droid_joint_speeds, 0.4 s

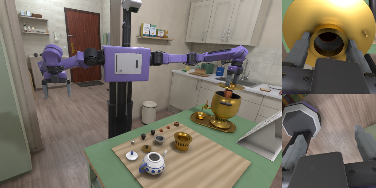R joints 142 115 55 132 -36 -148 83, 320 -430 284, 0 0 -100, 0 -100 0, 94. L joints 103 84 92 64 -48 -131 35, 425 672 337, 0 0 -100, 13 -99 0, 71. Torso joints 839. Base. Camera 1149 -285 578, -88 34 -34, 34 94 6

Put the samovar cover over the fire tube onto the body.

[0.00, 0.00, 0.00, 0.00, 0.00, 0.00, 0.00, 0.00, -0.05, 0.06, -0.04, 0.06, -0.05, 0.15, -0.06, 0.47, 0.000, 0.000, 0.000, -0.002]
